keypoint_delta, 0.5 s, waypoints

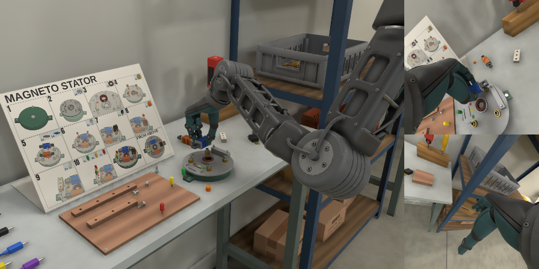R 541 360 1070, 0 100 0, -28 0 96, 96, tips 15 -12 123, 21 106 124, 4 106 125, -13 107 122. L 6 447 965, 0 100 0, 76 0 -65, 20, tips 15 -29 124, 23 -64 125, 6 -64 125, -11 -43 56. Base. Camera 529, 0 41 91, 100 -1 0

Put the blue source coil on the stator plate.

R500500500500500500502499501 L489519496488499509511499491t501491497i499505499m501505499r500500500 B500500500
